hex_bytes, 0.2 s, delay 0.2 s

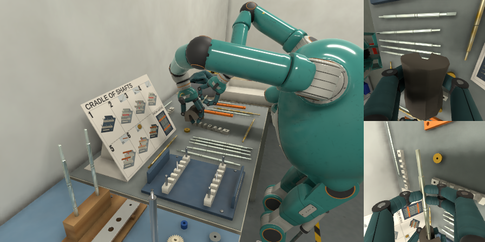R 109 430 1116, -54 82 20, 75 58 -32, 2, tips 0 -11 129, 12 7 130, -12 9 130. L 65 453 953, 34 93 -14, -86 36 35, 13, tips 0 16 146, 12 -14 147, -12 -13 147. Base. Camera 554, 0 43 90, 100 -1 0

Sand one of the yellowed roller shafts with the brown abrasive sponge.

7FC8008037027F2811FFF8008008008008008008008008005FB8207FF7057F17FEFFF800800800800800800800800800800800800
